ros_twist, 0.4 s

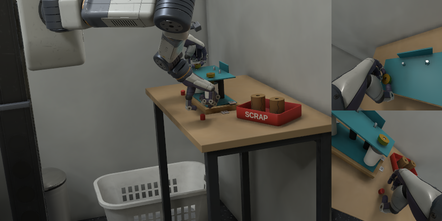R 483 -149 32, 0 0 -100, 100 -2 0, 22, tips 16 21 106, 17 73 108, 7 43 74, -10 40 66, -22 39 59. L 545 107 117, 0 -1 -100, -83 -56 0, 19, tips 17 -23 107, 17 -70 108, 6 -44 74, -10 -41 66, -21 -38 60. Base. Camera -4 -1795 540, 21 94 -28, 97 -24 -8

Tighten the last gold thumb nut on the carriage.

right_twist: {linear: {x: 0.000, y: 0.000, z: 0.000}, angular: {x: 0.00, y: 0.00, z: 0.00}}
right_gripper: {position: 0.022}
right_thumb: {thumb_x: 0.000, thumb_y: 0.000, thumb_z: 0.000}
right_index: {index_x: 0.000, index_y: 0.000, index_z: 0.000}
right_middle: {middle_x: 0.000, middle_y: 0.000, middle_z: 0.000}
right_ring: {ring_x: 0.000, ring_y: 0.000, ring_z: 0.000}
right_little: {little_x: 0.000, little_y: 0.000, little_z: 0.000}
left_twist: {linear: {x: -0.005, y: -0.005, z: -0.001}, angular: {x: 0.00, y: 0.00, z: 2.04}}
left_gripper: {position: 0.019}
left_thumb: {thumb_x: 0.000, thumb_y: 0.000, thumb_z: 0.000}
left_index: {index_x: 0.000, index_y: 0.000, index_z: 0.000}
left_middle: {middle_x: 0.000, middle_y: 0.000, middle_z: 0.000}
left_ring: {ring_x: 0.000, ring_y: 0.000, ring_z: 0.000}
left_little: {little_x: 0.000, little_y: 0.000, little_z: 0.000}
cmd_vel: {linear: {x: 0.000, y: 0.000}, angular: {z: 0.000}}
